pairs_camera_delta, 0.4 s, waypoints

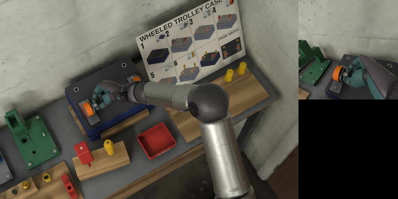R -187 16 1555, -55 61 57, -50 -79 37, 2, tips 15 34 124, 16 58 125, 6 44 69, -9 40 61, -21 40 55. Base. Camera 2330, -1 -42 -91

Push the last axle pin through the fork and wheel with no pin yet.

position x=-13 y=+8 z=-4 rotation rx=+0.0 ry=-0.1 rz=+0.0 grip=-2 thumb thumb_x=+3 thumb_y=+27 thumb_z=-11 index index_x=+4 index_y=-26 index_z=-13 middle middle_x=+0 middle_y=+0 middle_z=-4 ring ring_x=+0 ring_y=+1 ring_z=-4 little little_x=+0 little_y=+1 little_z=-3 | base forward=+0 left=+0 turn_left=-0.1
